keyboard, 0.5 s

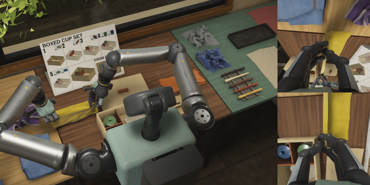R -140 1423 1051, -28 95 -14, -46 0 89, 0, tips 0 -5 144, 23 -3 145, 0 11 150, -23 -3 145. L -336 1421 960, 19 98 10, -43 -1 90, 0, tips 0 5 145, 23 4 145, 0 -9 149, -23 -1 142. Base. Camera 1554, 4 78 62, 100 -5 0

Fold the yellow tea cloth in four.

R> d1 f1 s1 L> f1 s1
